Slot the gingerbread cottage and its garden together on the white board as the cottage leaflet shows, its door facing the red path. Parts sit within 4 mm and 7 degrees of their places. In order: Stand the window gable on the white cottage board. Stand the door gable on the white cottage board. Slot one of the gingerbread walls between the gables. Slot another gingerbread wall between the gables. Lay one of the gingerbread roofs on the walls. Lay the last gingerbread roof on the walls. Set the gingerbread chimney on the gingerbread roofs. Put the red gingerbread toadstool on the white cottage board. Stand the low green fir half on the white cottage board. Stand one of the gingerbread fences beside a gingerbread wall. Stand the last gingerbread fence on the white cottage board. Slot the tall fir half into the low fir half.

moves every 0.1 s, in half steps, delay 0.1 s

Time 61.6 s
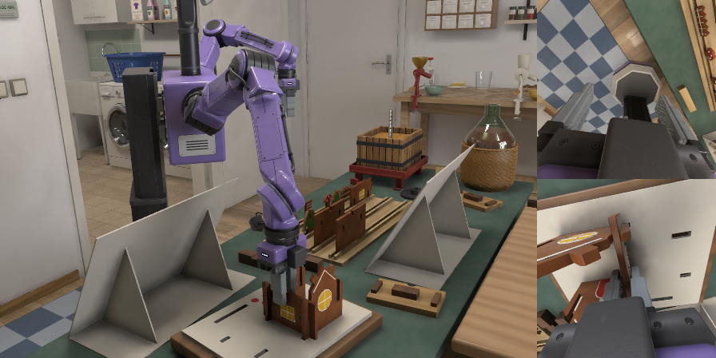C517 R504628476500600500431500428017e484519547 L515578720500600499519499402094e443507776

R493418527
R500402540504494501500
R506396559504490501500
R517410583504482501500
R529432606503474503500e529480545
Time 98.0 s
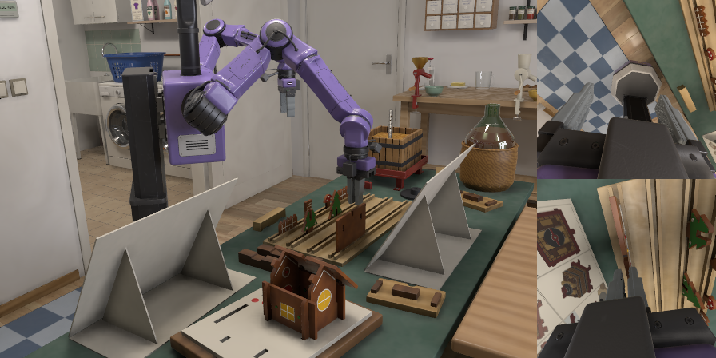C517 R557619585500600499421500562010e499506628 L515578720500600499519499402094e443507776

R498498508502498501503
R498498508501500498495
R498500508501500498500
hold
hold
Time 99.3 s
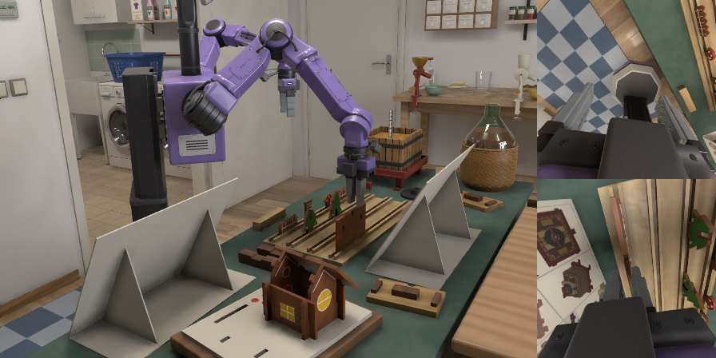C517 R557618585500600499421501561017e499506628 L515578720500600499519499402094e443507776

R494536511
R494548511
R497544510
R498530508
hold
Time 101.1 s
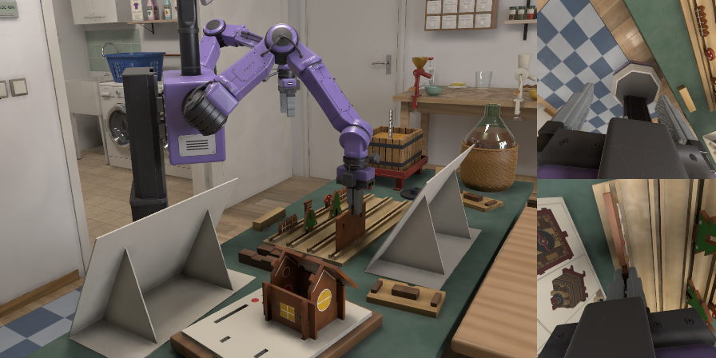C517 R557626586500600500421500561008e502509627 L515578720500600499519499402094e443507776

R482416484505484504500
R469406459506478508500e508480437
R453414430507472511500e515484421
R443428410508468513500
R437444397508468513500
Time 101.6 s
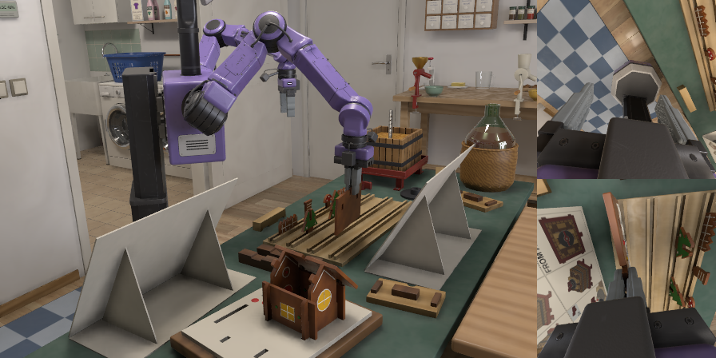C517 R553608579496600502414495551008e495500624 L515578720500600499519499402094e443507776

R435450390506466515500
R433452390504466514500
R431450387504466514500
R429450389503466516500
R430450387503466516500
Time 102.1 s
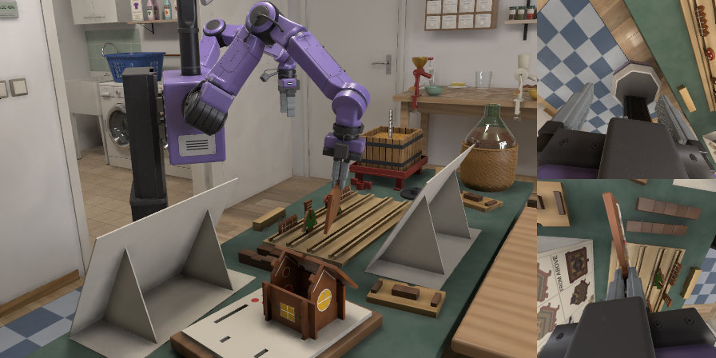C517 R541597557486599505406486531008e492494610 L515578720500600499519499402094e443507776

R432452385501466515500
R433452384501466515500
R432452385499466516500
R432450385499466516500
R432450385497466516500
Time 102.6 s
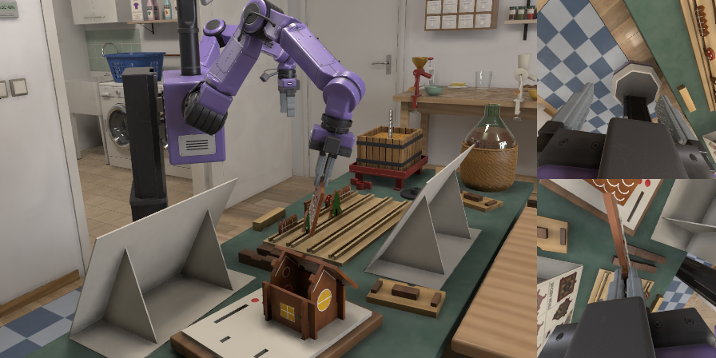C517 R526586529474596502404474504008e490492596 L515578720500600499519499402094e443507776

R430452385497466516500
R430454385497466516500
R430456387497466516500
R428458386497466516500
R428464386496464518500
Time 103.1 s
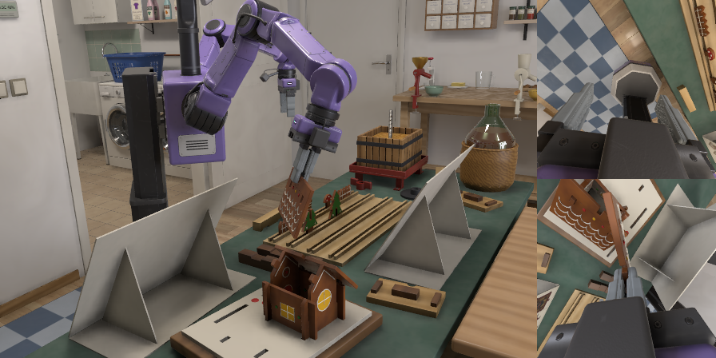C517 R512575503464593493409463481008e487493583 L515578720500600499519499402094e443507776

R432486392494462519500
R439516402494458519500
R453558426492456518500
R466592449490456518500
R480618472489460515500
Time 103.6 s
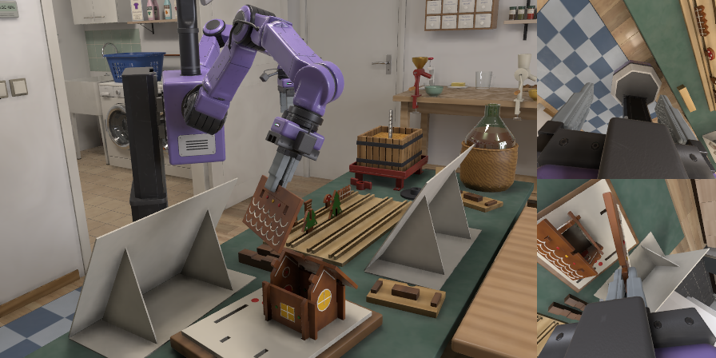C517 R500574479457588479423452458008e486497572 L515578720500600499519499402094e443507776

R491628489489462513500
R504626508490466511500
R517614520491472510500
R524586531494480506500
R523558533497488503500
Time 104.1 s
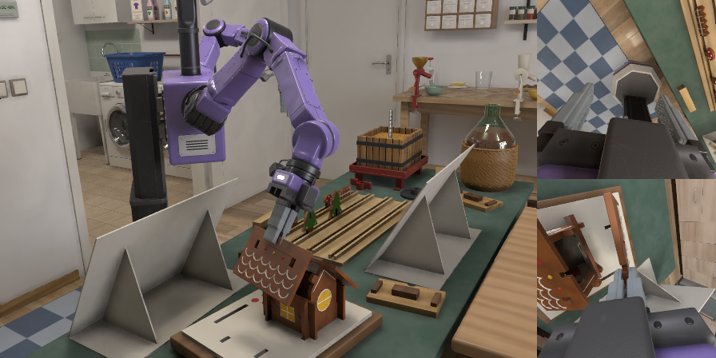C517 R499599476457581461441442444008e495505571 L515578720500600499519499402094e443507776

R515530526497492501500
hold
hold
hold
hold
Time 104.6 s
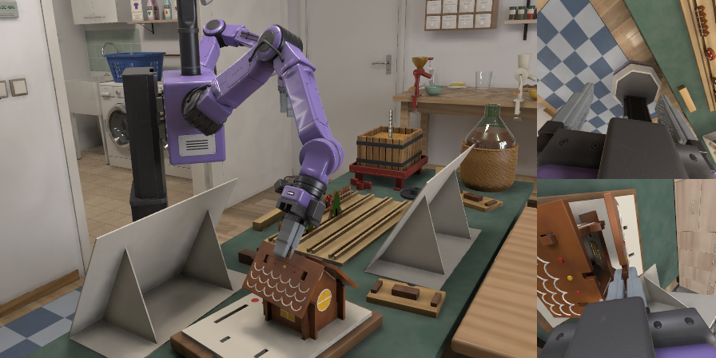C517 R503606479459580456445440442008e500508573 L515578720500600499519499402094e443507776

hold
hold
R494502504
hold
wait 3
R499506515
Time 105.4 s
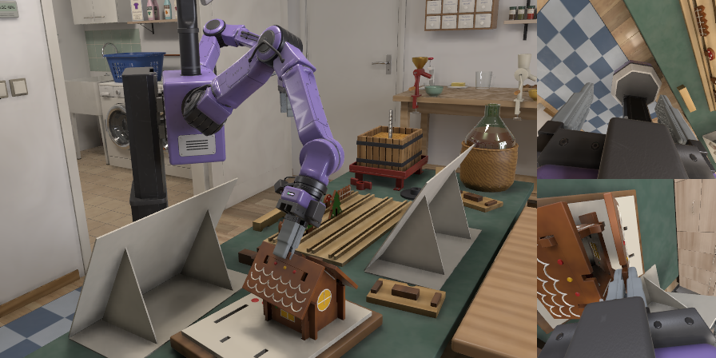C517 R503606478459580456445440442008e500509573 L515578720500600499519499402094e443507776

R506512521
R507516523
R505514523
R501510517
hold
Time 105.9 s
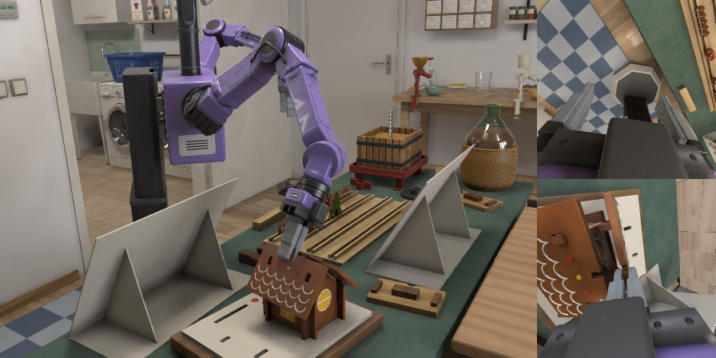C517 R505608481459580456445440442008e501509574 L515578720500600499519499402094e443507776

hold
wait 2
R496506511
R498508514
hold
hold
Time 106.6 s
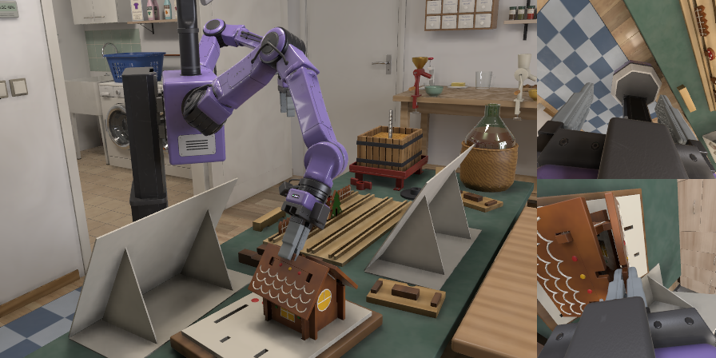C517 R506609481459580456445440443008e502510574 L515578720500600499519499402094e443507776

hold
hold
R492506510
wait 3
R493504508502498501500
R495502509500496500500
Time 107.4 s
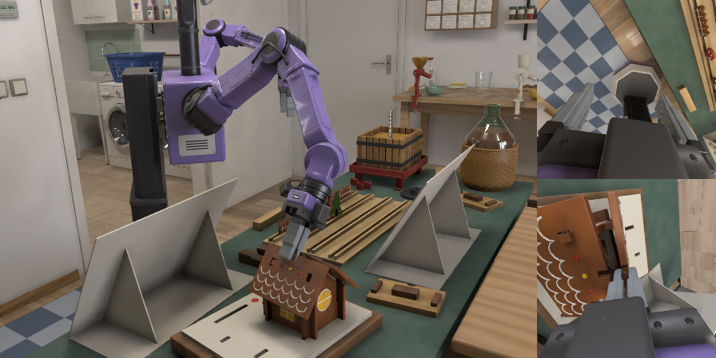C517 R506609482459580456444440443009e502510575 L515578720500600499519499402094e443507776

R496502507
R496500507498496499500
hold
hold
hold
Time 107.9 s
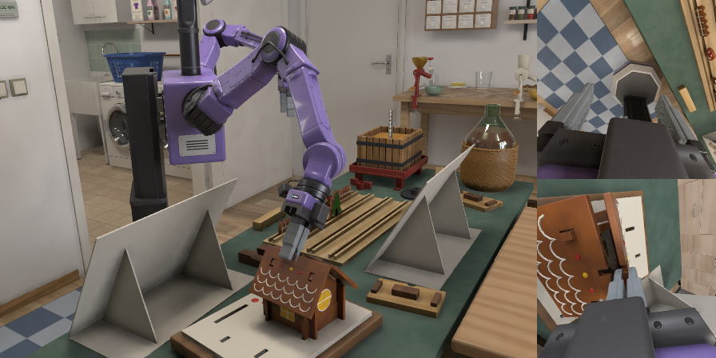C517 R506609482460580454445440442008e502509575 L515578720500600499519499402094e443507776

R496500507500500500504
R496500505
hold
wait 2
R497496510
R500492513
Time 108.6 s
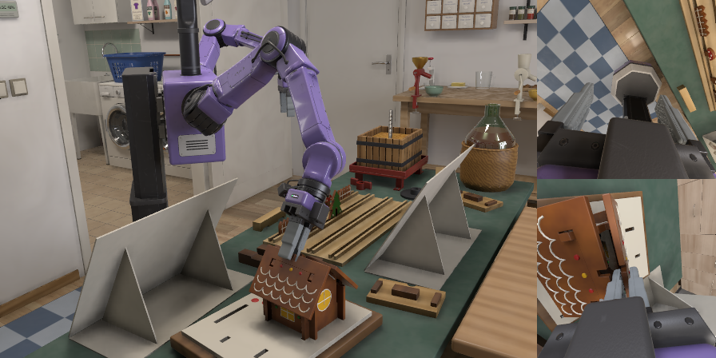C517 R506609481461580454444440443012e502509575 L515578720500600499519499402094e443507776

R501486515
R503486516
R501488515
R501488515
R501488515
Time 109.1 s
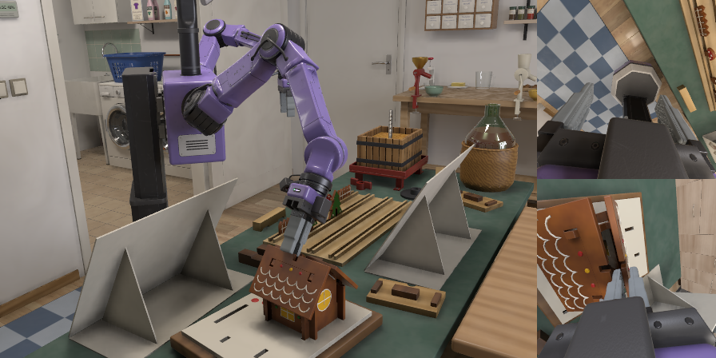C517 R507606483461580454444440443012e502508577 L515578720500600499519499402094e443507776

R502490513
R500494513
hold
hold
hold
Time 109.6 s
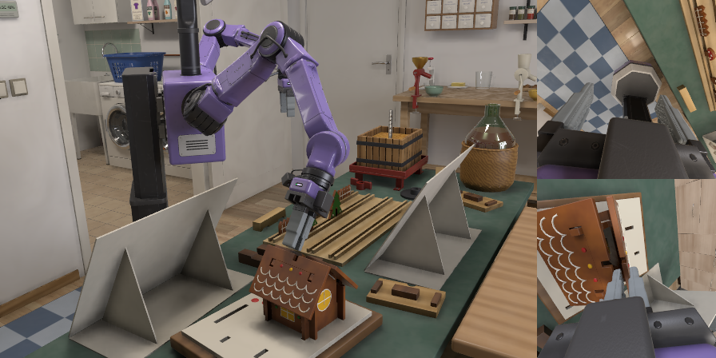C517 R508604484461580454444440443012e501506579 L515578720500600499519499402094e443507776

R492494498501500503505
R487484489503500503500
R483480482503502503500
R481482481505502504500
R485498482503502503500
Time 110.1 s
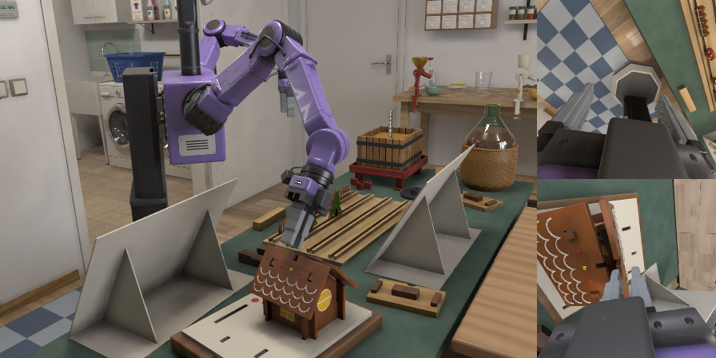C517 R507602482460580455445440442017e500506577 L515578720500600499519499402094e443507776

R487512483503502503500
R486524485
R490528486501500503500
R492528493
R495526503
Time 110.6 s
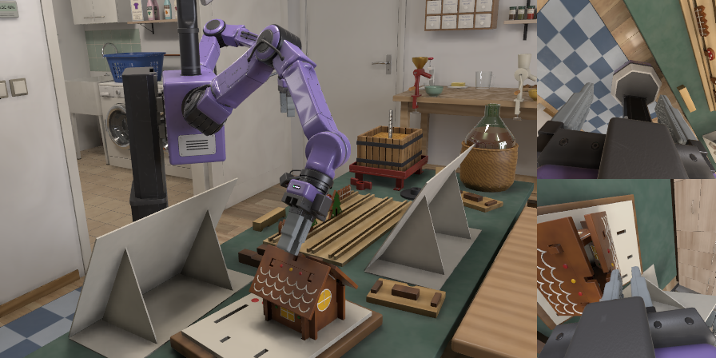C517 R506603476458580457444440442017e499509572 L515578720500600499519499402094e443507776

R496520511
R496516518
R496514520
R495514522
R496514520
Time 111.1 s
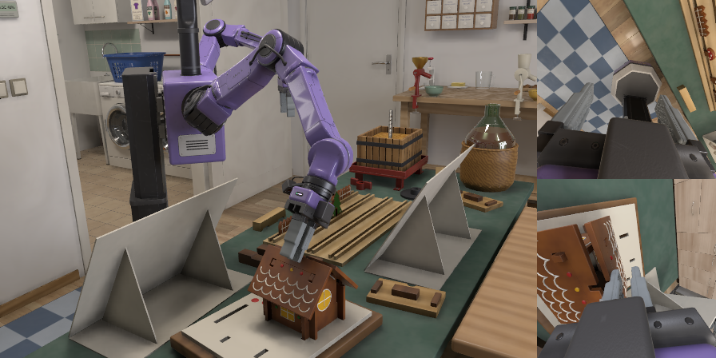C517 R507606476458580457445440442017e501511571 L515578720500600499519499402094e443507776

R494512519
R492510518
hold
hold
hold
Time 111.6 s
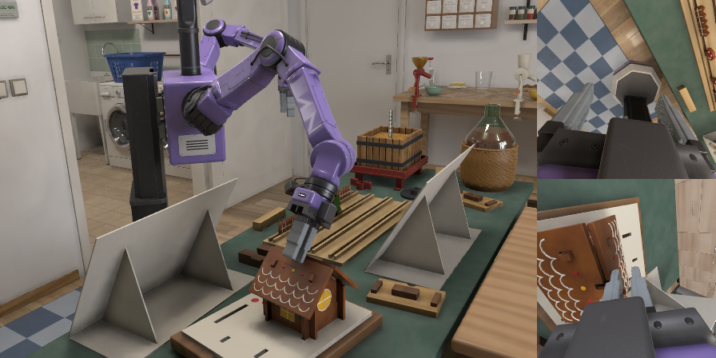C517 R508607477458580457445440442017e501511571 L515578720500600499519499402094e443507776

R486488510
R484466512503498503500
R486442529506492502500
R492436558510484503500
R501456593516474503500
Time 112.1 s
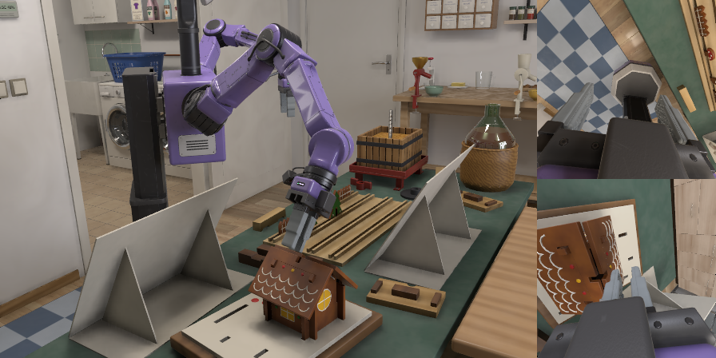C517 R508599478460581456446441440017e499507573 L515578720500600499519499402094e443507776

R508488618519470506500
R513514635521468507500
R519526636520468509500
R521526637518466508500
R521524635518466508500
